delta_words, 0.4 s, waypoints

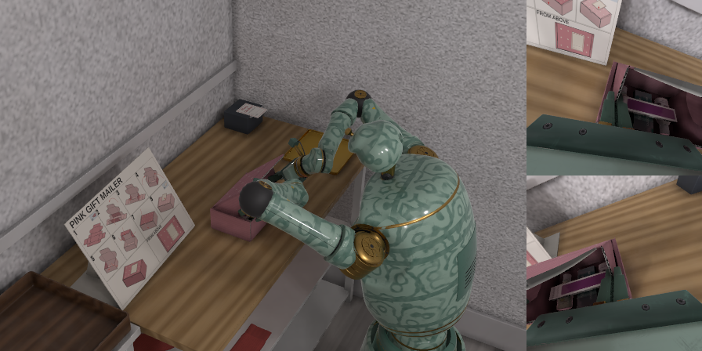R 40 1369 1951, -70 59 39, 52 6 85, 2. L -53 1374 1778, -71 59 38, 43 -6 90, 2. Base. Camera 2276, 0 57 82, 100 -1 0

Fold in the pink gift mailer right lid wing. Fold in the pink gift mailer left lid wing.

R up 1 tipaway 0 open 28 L left 1 tipaway 0 close 2 B500500500
